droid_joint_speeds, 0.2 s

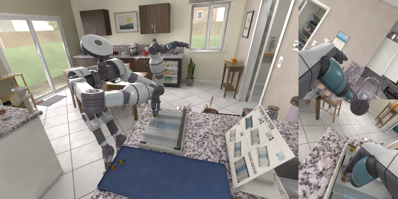R joints 118 27 -101 109 102 -56 -23, 568 91 85, 2 -20 -98, -17 96 -20, 0, tips 21 53 152, 33 61 154, 8 63 154. L joints 72 33 8 135 17 -95 83, 654 374 563, 90 -35 -24, -42 -85 -33, 119, tips 21 14 152, 30 -130 154, 6 -130 154. Torso joints 480. Base. Camera 1141 -798 731, -52 74 -44, 83 56 -5

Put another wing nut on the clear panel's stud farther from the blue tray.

[-0.04, 0.00, 0.00, -0.01, 0.00, 0.02, -0.02, 1.00, 0.000, 0.000, 0.000, 0.000, 0.000, 0.000, 0.000, 0.000, 0.000, 0.00, 0.00, 0.01, 0.00, 0.00, 0.00, 0.00, 0.00, 0.000, 0.000, 0.000, 0.000, 0.000, 0.000, 0.000, 0.000, 0.000, 0.000, 0.000, 0.000, 0.00]
